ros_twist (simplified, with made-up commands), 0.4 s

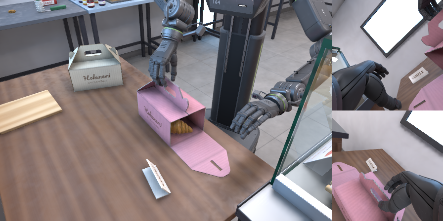R 657 37 158, 1 14 -99, 99 -10 0, 28, tips 13 19 105, 18 60 105, 3 60 105, -11 58 103, -23 60 92. L 695 283 104, 73 -23 -64, -62 18 -76, 67, tips 13 1 104, 17 -79 105, 3 -79 105, -10 -79 103, -23 -80 90. Base. Camera 1209 402 539, -66 -45 -60, -56 83 -1

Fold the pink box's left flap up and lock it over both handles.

right_twist: {linear: {x: 0.001, y: 0.000, z: -0.002}, angular: {x: 0.00, y: 0.00, z: 0.00}}
right_gripper: {position: 0.016}
right_thumb: {thumb_x: 0.000, thumb_y: 0.011, thumb_z: 0.000}
right_index: {index_x: 0.000, index_y: -0.011, index_z: 0.000}
right_middle: {middle_x: 0.000, middle_y: -0.011, middle_z: 0.000}
right_ring: {ring_x: 0.000, ring_y: -0.017, ring_z: -0.002}
right_little: {little_x: 0.000, little_y: -0.010, little_z: 0.000}
left_twist: {linear: {x: 0.000, y: 0.000, z: 0.000}, angular: {x: 0.00, y: 0.00, z: 0.00}}
left_gripper: {position: 0.066}
left_thumb: {thumb_x: 0.000, thumb_y: 0.000, thumb_z: 0.000}
left_index: {index_x: 0.000, index_y: 0.000, index_z: 0.000}
left_middle: {middle_x: 0.000, middle_y: 0.000, middle_z: 0.000}
left_ring: {ring_x: 0.000, ring_y: 0.000, ring_z: 0.000}
left_little: {little_x: 0.000, little_y: 0.000, little_z: 0.000}
cmd_vel: {linear: {x: 0.000, y: 0.000}, angular: {z: 0.000}}
